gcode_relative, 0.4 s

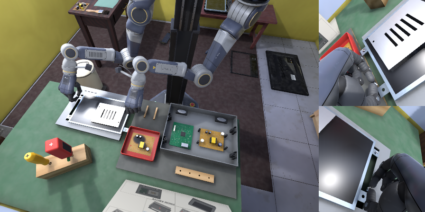R 321 -549 875, 0 0 -100, 97 -24 0, 0, tips 17 36 106, 19 54 108, 6 44 65, -10 42 58, -21 41 52. L 370 -244 879, 0 0 -100, -97 25 0, 0, tips 18 -35 106, 19 -54 109, 6 -44 68, -10 -42 60, -22 -40 54. Base. Camera 760 -86 1576, -52 -3 -86, -8 100 1

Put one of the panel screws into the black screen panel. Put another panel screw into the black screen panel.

T1 G91 G1 X-4.3 Y0.7 Z-2.3
T2 G91 G1 X-4.8 Y-1.2 Z-2.6
